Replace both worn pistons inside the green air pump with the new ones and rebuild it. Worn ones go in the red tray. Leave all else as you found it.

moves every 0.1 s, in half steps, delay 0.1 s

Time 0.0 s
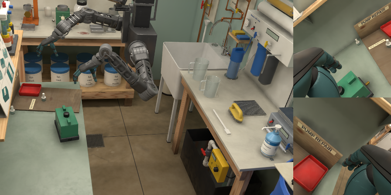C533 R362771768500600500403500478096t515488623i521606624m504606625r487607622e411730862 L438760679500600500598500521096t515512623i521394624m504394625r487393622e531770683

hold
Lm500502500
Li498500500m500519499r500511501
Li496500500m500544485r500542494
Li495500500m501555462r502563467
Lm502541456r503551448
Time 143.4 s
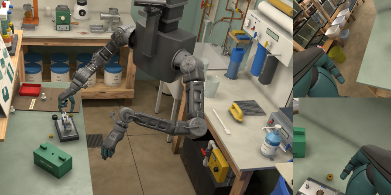C533 R416797651509597477408500461022t516521624i515573625m507543574r490540566e452766761 L486790559500600500554500584015t515475624i515431626m507457574r490460566e589756586

R500568502502500500500
R500562502e511506498
R500548500e506504499
R500526500
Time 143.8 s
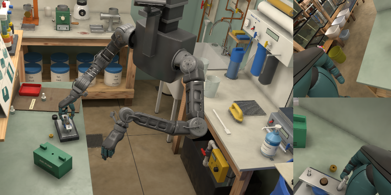C533 R417812651510597478408500461022t516521624i515573625m507543574r490540566e455767761 L486790559500600500554500584015t515475624i515431626m507457574r490460566e589756586

R500510500
hold
hold
Rt500503500i500497500
Rt500502500
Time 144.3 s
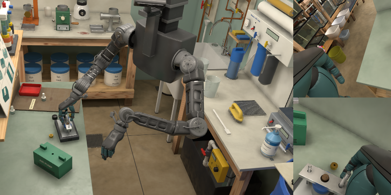C533 R416814651510597478408500461022t516521624i515573625m507543574r490540566e455768761 L486790559500600500554500584015t515475624i515431626m507457574r490460566e589756586

Rt500507499i501494499m500500499r500500499
Rt499504500i499496500m499500500r500499500
Rr500500501
Rt500499500i499500500m500500501r500500501
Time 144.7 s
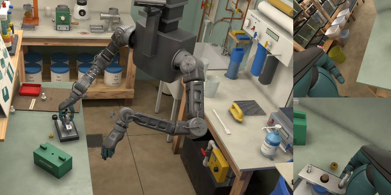C533 R416814651510597478408500461015t515525624i515569625m506543574r490540566e455768761 L486790559500600500554500584015t515475624i515431626m507457574r490460566e589756586

Rt501507499i502492498m500500499r500501498
Rt501514497i502485496m500500497r500500497
Rt502518495i503482495r500500497
R500498500t501516495m500500497r500500497
R500492500t501518495i502482495m500500497r500500497
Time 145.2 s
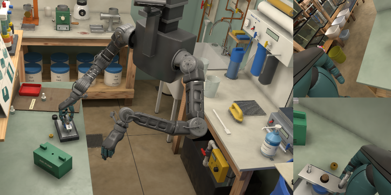C533 R416814651510597478408500461013t516527624i516567625m506543571r490540563e455768761 L486790559500600500554500584015t515475624i515431626m507457574r490460566e589756586

R500472500i502481494m500500497r500500497
R500448500m500500497r500500497
R500436500
R500434498m500500497r500501497
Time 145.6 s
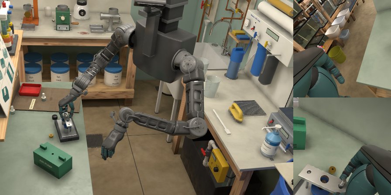C533 R416806651509597478408500461012t515528624i515567625m506543567r490540560e454767762 L486790559500600500554500584015t515475624i515431626m507457574r490460566e589756586

R499446487500498500500
R498460471500494500500
R498482442500488500500t502518495m500501498r500501499
R495500415500482498500
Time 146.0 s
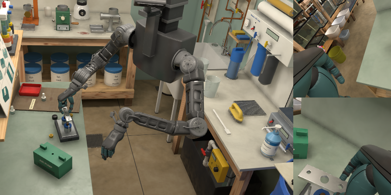C533 R416796647510597478409500458012t515528624i515567625m506543565r490541557e450766758 L486790559500600500554500584015t515475624i515431626m507457574r490460566e589756586

R494508401498478500500
R494508401498476500500m500501499r500501499
R496510403500476500500
R494508401500476500500
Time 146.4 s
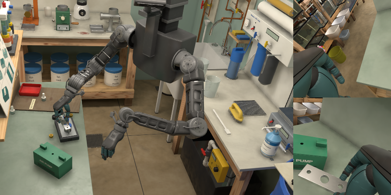C533 R416798629514597480416500445013t515528624i515567625m506544563r490542556e446769741 L486790559500600500554500584015t515475624i515431626m507457574r490460566e589756586

R494508399498478500500
R494508401498478500500
R496510401498478500500
R494510401498476500500
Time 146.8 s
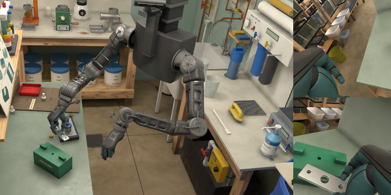C533 R415799607517597482427501432013t515528624i515567625m506545563r490543556e443768721 L486790559500600500554500584015t515475624i515431626m507457574r490460566e589756586

R494508401500476502500
R494508403500478502500
R497506418498482500500
R496506438498486500500
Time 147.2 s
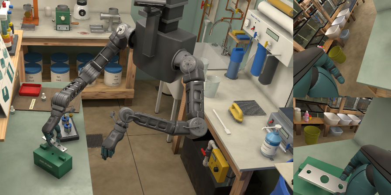C533 R415802583520597486442500419013t515528624i515567625m506545563r490543556e442761701 L486790559500600499554500584015t515475624i515431626m507457574r490460566e589756586

R497504465
hold
R500500500500500500500
hold
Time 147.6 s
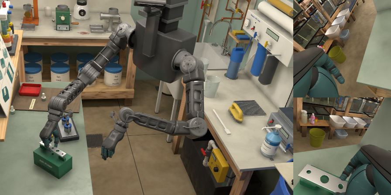C533 R415802577521597486446500416013t515528624i515567625m506545563r490543556e442757692 L486790559500600500554500584015t515475624i515431626m507457574r490460566e589756586

hold
R497508504
R496518507500498500500
R496520507
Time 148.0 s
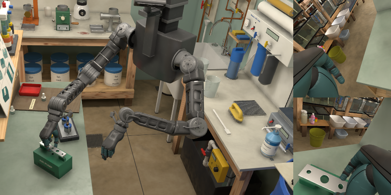C533 R414803577521597487446500416013t515528624i515567625m506545563r490543556e442757692 L486790559500600500554500584015t515475624i515431626m507457574r490460566e589756586

R497514504
R500508500t503518495
hold
hold
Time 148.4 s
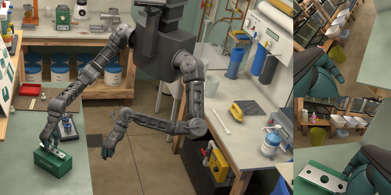C533 R414806578521597487447500415013t515528624i515567625m506545563r490543556e443757692 L486790559500600500554500584015t515475624i515431626m507457574r490460566e589756586

R500502500t502516496i502484496
R500504500t501507499i501493499
R500504500t500499500i500501500
R500500502t499497500i500503500
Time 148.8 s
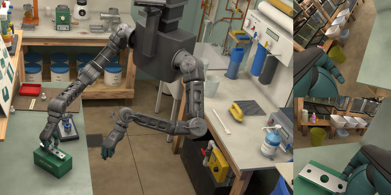C533 R414806578521597487447500415014t516527624i515567625m506545563r490543556e443757692 L486790559500600500554500584015t515475624i515431626m507457574r490460566e589756586

R500482512t499496500i500505500
R499464526502498502500t499488500i500511500m500499504r500499504e481502533
R498466559503494505500t500490500i500510500m500499506r500499505
R499482592503492507500t500493500i500506500m500500506r500499505
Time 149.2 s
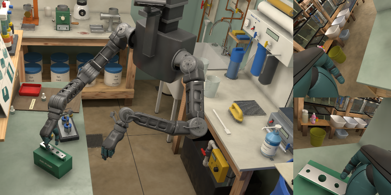C533 R413801582520597487447500415026t515519624i515576625m506544565r490542558e441758695 L486790559500600500554500584015t515475624i515431626m507457574r490460566e589756586

R504494609505492507500m500500506r500499505
R502494611504490509500m500500505r500499505
R500492608504490509500m500499504r500499504
R502494609507490507500
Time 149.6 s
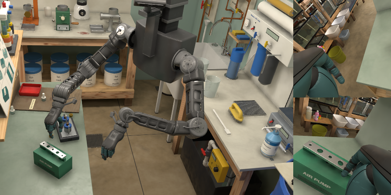C533 R413799605514599491453498412032t515515624i515579625m506544572r490541564e436762717 L486790559500600500554500584015t515475624i515431626m507457574r490460566e589756586

R502494609505490507500m500500501
R500494608505490507500m500500501
R500494610507492507500
R500494608507492507500
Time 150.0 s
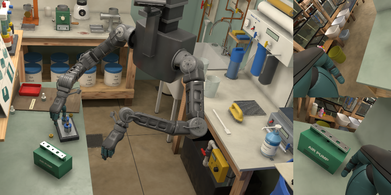C533 R413798629508600495459499409032t515514624i515579625m506544574r490541566e434760740 L486790559500600500554500584015t515475624i515431626m507457574r490460566e589756586

R500496608504490509500
R501496604505490507500
R502494588505492505500
R501494566503494505500
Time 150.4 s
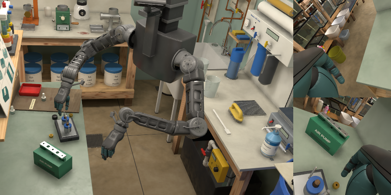C533 R412797652502600499465500406032t515514624i515579625m506543574r490541566e433749763 L486790559500600500554500584015t515475624i515431626m507457574r490460566e589756586

R501498535
hold
hold
R500500500
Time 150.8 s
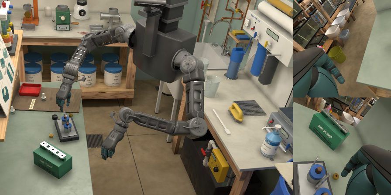C533 R412797658500600499467500405032t515514624i515579625m506543574r490541566e432740772 L486790559500600500554500584015t515475624i515431626m507457574r490460566e589756586

hold
R500504500
R502522500
R504544501
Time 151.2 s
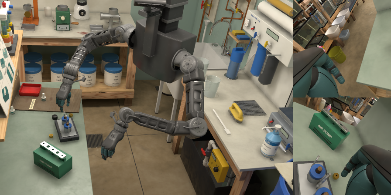C533 R412797658500600500467500406032t515514624i515579625m506543574r490541566e432741771 L486790559500600500554500584015t515475624i515431626m507457574r490460566e589756586

R505564503502500500500
R504574503
R502564500
R500548500
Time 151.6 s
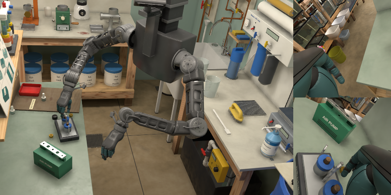C533 R413811659500600501467501406032t515514624i515579625m506543574r490541566e435746770 L486790559500600500554500584015t515475624i515431626m507457574r490460566e589756586

R498524500
R500508500
hold
hold
Rt500505500i500495500
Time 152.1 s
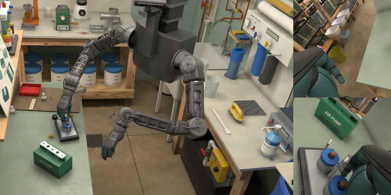C533 R413816659500600500467500406032t515514624i515579625m506543574r490541566e437749769 L486790559500600500554500584015t515475624i515431626m507457574r490460566e589756586

hold
Rt500505500i500495500
Rt500504500i500495500
Rt500504500i500498500
Rt500502500i500497500
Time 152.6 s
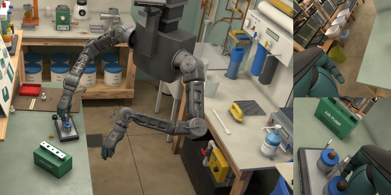C533 R413816659500600500467500406025t515519624i515575626m506543574r490541566e437749769 L486790559500600500554500584015t515475624i515431626m507457574r490460566e589756586

Rt500507499i501492499m500500498r500500498
Rt500511498i501487498m500500497r500500497
R500498500t500512497i501487497m500500497
R500496502t501514497i501485497m500500497r500500497
R500480502m500500497r500500497
R500456500m500500497
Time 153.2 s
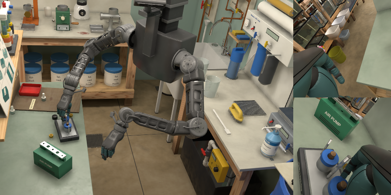C533 R413815659500600500467500406023t515521624i515573625m506543571r490541562e437749769 L486790559500600500554500584015t515475624i515431626m507457574r490460566e589756586

R500436500m500500497r500500497
R500430498
R491444496i502486497m500500497r500501497
R475472493
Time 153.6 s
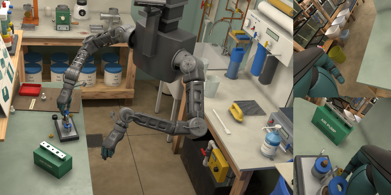C533 R413803659500600500467500406023t515521624i514573625m506543567r490541559e434743771 L486790559500600500554500584015t515475624i515431626m507457574r490460566e589756586

R457510489m500500497r500501498
R444548486
R436572483
R434580482m500501499r500501499
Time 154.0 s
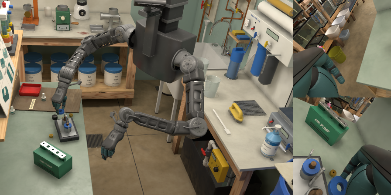C533 R405804657500600501467501406023t515521624i515573625m506544564r490542556e432745767 L486790559500600500554500584015t515475624i515431626m507457574r490460566e589756586

R434578482
R432578482498502502500
R444572486
R467562491
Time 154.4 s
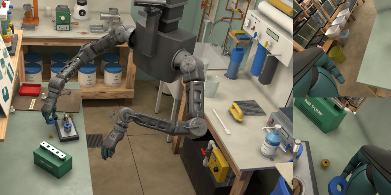C533 R390821652500600500467500406023t515521624i515573625m506544563r490543555e433753756 L486790559500600500554500584015t515475624i515431626m507457574r490460566e589756586

R484546497
R494530499
R498514502
R500506502
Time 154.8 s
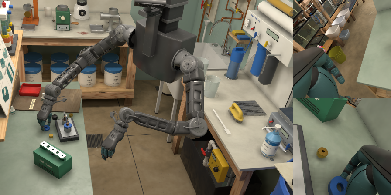C533 R386832651500600499467500406023t515521624i515573625m506544563r490543555e434757750 L486790559500600500554500584015t515475624i515431626m507457574r490460566e589756586

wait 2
Rt501510498i502490498
Rt500503500i500496500
R502504500t500499500i500501500
Rt500497500i500503500
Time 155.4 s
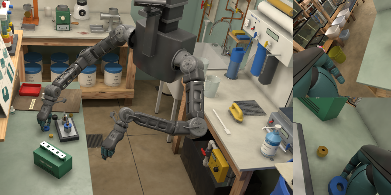C533 R385832651500600499467499406024t515520624i515573625m506544563r490543555e434757750 L486790559500600500554500584015t515475624i515431626m507457574r490460566e589756586

Rt500495500i500505500
Rt500495500i500506500m500499505r500498505
Ri500507500m500500506r500497506
Rt500499500i500506500m500501507r500497507
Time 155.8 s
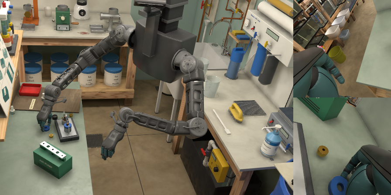C533 R385832651500600499467499406030t515515624i515576625m506544564r490542556e434757750 L486790559500600500554500584015t515475624i515431626m507457574r490460566e589756586

R500502500i500505500m500500506r500500506
Rm500499505
R500498500
R502476498i500501500r500500501
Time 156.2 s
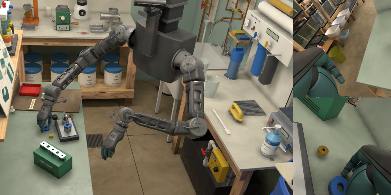C533 R385833651500600499467499406033t515514624i515581625m506544572r490540565e434757750 L486790559500600500554500584015t515475624i515431626m507457574r490460566e589756586

R509448498i500498500m500500501
R526430493i500497500
R548426487
R561426484
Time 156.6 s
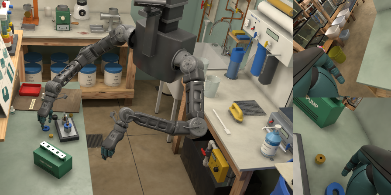C533 R388823650500600499467499406033t515514624i515581625m506543574r490540566e433754753 L486790559500600500554500584015t515475624i515431626m507457574r490460566e589756586

R562428484
R564428485
R567430483
R569438482
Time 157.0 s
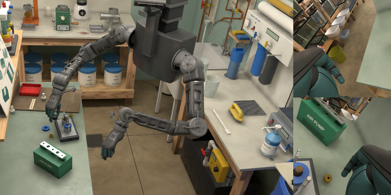C533 R401807647499600500466499406032t515514624i515580625m506543574r490540566e432752758 L486790559500600500554500584015t515475624i515431626m507457574r490460566e589756586

R571450482
R564470485
R551488488
R528498492
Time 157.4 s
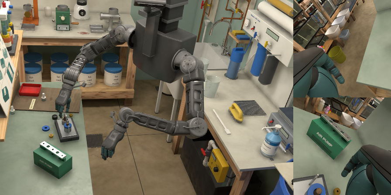C533 R415797644499600499466499406032t515514624i515580625m506543574r490540566e433753758 L486790559500600500554500584015t515475624i515431626m507457574r490460566e589756586

hold
hold
R500500500
R500504500
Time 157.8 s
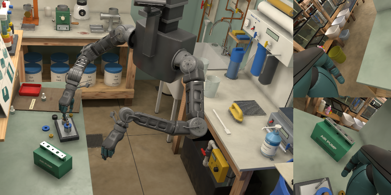C533 R420796643500600500466500406032t515514624i515580625m506543574r490540566e434754757 L486790559500600500554500584015t515475624i515431626m507457574r490460566e589756586

R500522500
R502544500500498500500
R502566500
R500574500
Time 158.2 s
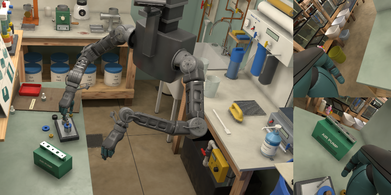C533 R420801643500600500467500406032t515514624i515580625m506543574r490540566e435755757 L486790559500600500554500584015t515475624i515431626m507457574r490460566e589756586

R502564500
R502546500500500500500
R500526500
hold
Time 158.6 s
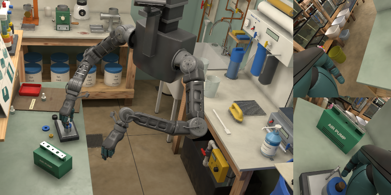C533 R420814643500600500467500405032t515514624i515580625m506543574r490540566e438759756 L486790559500600500554500584015t515475624i515431626m507457574r490460566e589756586

hold
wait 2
Rt500505500i500495500
hold
Ri500495500
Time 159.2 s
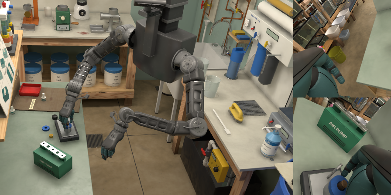C533 R420816643500600500467500406031t515515624i515579625m506543574r490540566e439759756 L486790559500600500554500584015t515475624i515431626m507457574r490460566e589756586

Rt500504500i500495500
Rt500504500i500495500
Rt500499500i500499500
Rt501504499i501495499m500500499
Rt501509498i502490498m500500497r500500497
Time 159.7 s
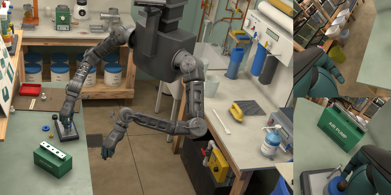C533 R420816643500600500467500406025t515519624i515575626m506543574r490540566e439759756 L486790559500600500554500584015t515475624i515431626m507457574r490460566e589756586

Rt501513498i502487498
R500496500m500500497r500500497
R500490500t501512498i501487498m500500497r500500497
R500468500m500500497
